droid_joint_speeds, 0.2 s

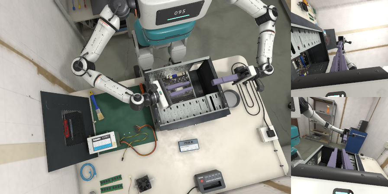R joints 61 50 -66 101 -37 52 -79, 434 -16 1030, -10 97 -22, 99 12 8, 18. L joints 37 56 -45 94 -23 64 -3, 446 115 1030, -1 -100 5, -1 5 100, 1. Torso joints 345. Base. Camera 609 -259 1802, -22 5 -97, 24 97 -1

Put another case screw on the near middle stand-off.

[-0.17, 0.08, 0.10, 0.19, 0.12, -0.45, 0.20, 0.86, -0.07, -0.33, -0.06, 0.20, 0.05, -0.43, -0.05, 1.00, 0.000, 0.000, 0.000, 0.00]
